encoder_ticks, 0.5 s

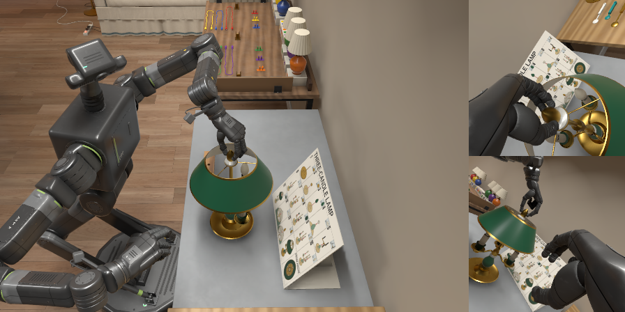R joints 119 112 -105 112 153 -61 -70, 332 -374 340, 35 54 -76, 41 64 65, 49, tips 15 15 124, 24 79 125, 6 78 125, -10 40 66, -22 39 60. L joints 119 23 -90 106 81 -76 66, 455 -19 372, -1 0 -100, -94 35 1, 19, tips 16 -30 124, 24 -64 126, 6 -65 125, -10 -40 61, -21 -40 56. Torso joints 259. Base. Camera 612 -890 1197, -12 72 -69, 99 16 0
3399,3324,853,3319,3791,1349,1252,49,15,15,124,24,79,125,6,78,125,-10,40,66,-22,39,60,3398,2307,1020,3253,2973,1180,2803,19,16,-30,124,24,-64,126,6,-65,125,-10,-40,61,-21,-40,56,259,0,0,2048

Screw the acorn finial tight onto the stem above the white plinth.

3399,3324,853,3317,3792,1347,1252,49,15,15,124,24,78,125,6,78,125,-10,40,66,-21,39,60,3221,2341,1193,3095,3251,1232,1935,5,16,-45,120,22,-56,123,6,-58,123,-10,-41,57,-21,-40,52,259,0,0,2048
